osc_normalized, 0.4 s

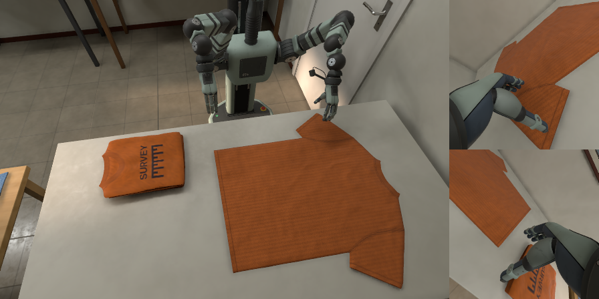R 497 -262 1010, 0 0 -100, 100 0 0, 81, tips 13 -10 103, 18 89 104, 3 90 105, -11 90 102. L 528 202 893, -1 -22 -97, -100 -4 2, 81, tips 13 10 103, 18 -89 104, 3 -89 105, -11 -90 102. Base. Camera 1160 -323 1701, -53 8 -84, 18 98 -2

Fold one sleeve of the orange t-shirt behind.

[0.000, 0.000, 0.000, 0.000, 0.000, 0.000, -1.00, 0.000, 0.000, 0.000, 0.000, 0.000, 0.000, 0.000, 0.000, 0.000, 0.000, 0.000, 0.000, -0.131, 0.171, -0.077, 0.278, -0.005, -0.073, -1.00, 0.000, 0.000, 0.000, 0.000, 0.000, 0.000, 0.000, 0.000, 0.000, 0.000, 0.000, 0.000, 0.000, 0.000, 0.000]
